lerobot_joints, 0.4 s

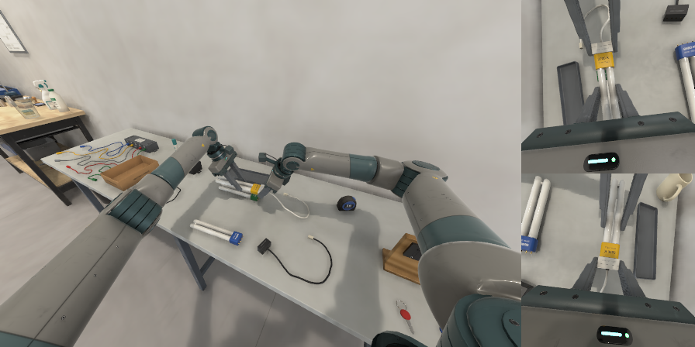R joints 74 51 -76 114 -117 70 11, 667 -215 94, 45 23 -86, 75 -63 22, 48. L joints 75 -5 -54 44 -105 90 -91, 736 -133 95, -10 -43 -90, -75 63 -22, 37. Torso joints 706. Camera 140 -30 597, 76 -25 -59, -31 -95 0
{"right_j1.pos": 73.8, "right_j2.pos": 50.8, "right_j3.pos": -76.3, "right_j4.pos": 113.7, "right_j5.pos": -116.9, "right_j6.pos": 69.9, "right_j7.pos": 10.6, "right_grip.pos": 38, "left_j1.pos": 74.7, "left_j2.pos": -5.2, "left_j3.pos": -54.4, "left_j4.pos": 43.9, "left_j5.pos": -104.6, "left_j6.pos": 89.5, "left_j7.pos": -90.5, "left_grip.pos": 29, "t1.pos": 706.4}

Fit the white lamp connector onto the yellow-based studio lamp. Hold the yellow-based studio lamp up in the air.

{"right_j1.pos": 74.0, "right_j2.pos": 50.3, "right_j3.pos": -76.4, "right_j4.pos": 113.2, "right_j5.pos": -116.8, "right_j6.pos": 70.1, "right_j7.pos": 10.2, "right_grip.pos": 47, "left_j1.pos": 74.8, "left_j2.pos": -5.1, "left_j3.pos": -54.4, "left_j4.pos": 43.7, "left_j5.pos": -104.7, "left_j6.pos": 89.6, "left_j7.pos": -90.8, "left_grip.pos": 21, "t1.pos": 706.5}
